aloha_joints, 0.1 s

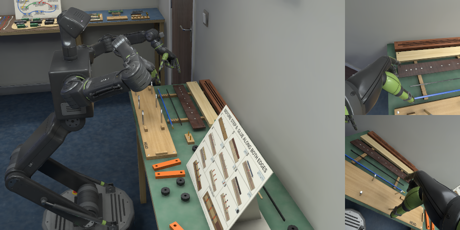R joints 117 35 -79 131 -93 99 -85, 352 -78 207, 0 0 -100, 100 0 0, 72, tips 15 -12 123, 15 105 124, 6 44 74, -10 40 67, -22 39 59. L joints 76 65 -62 98 90 -69 56, 523 259 118, -12 -58 -80, -96 -15 25, 72, tips 15 12 123, 15 -105 124, 6 -43 74, -10 -40 66, -21 -39 60. Torso joints 335. Base. Camera 178 -1661 916, 16 86 -48, 98 -19 0
[1.321, 1.127, -1.076, 1.718, 1.568, -1.197, 0.978, 0.75, 0.015, 0.012, 0.123, 0.015, -0.105, 0.124, 0.006, -0.043, 0.074, -0.010, -0.040, 0.066, -0.021, -0.039, 0.060, 2.048, 0.606, -1.385, 2.289, -1.615, 1.730, -1.475, 0.75, 0.015, -0.012, 0.123, 0.015, 0.105, 0.124, 0.006, 0.044, 0.074, -0.010, 0.040, 0.067, -0.022, 0.039, 0.059, 0.335, 0.000, 0.000, 0.000]

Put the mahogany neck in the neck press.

[1.471, 1.020, -1.241, 1.732, 1.498, -1.185, 1.032, 0.75, 0.015, 0.012, 0.123, 0.015, -0.106, 0.124, 0.006, -0.043, 0.074, -0.010, -0.040, 0.066, -0.021, -0.039, 0.060, 2.046, 0.606, -1.387, 2.292, -1.619, 1.728, -1.472, 0.75, 0.015, -0.012, 0.123, 0.015, 0.106, 0.124, 0.006, 0.044, 0.074, -0.010, 0.040, 0.066, -0.021, 0.039, 0.059, 0.337, 0.000, 0.000, 0.000]
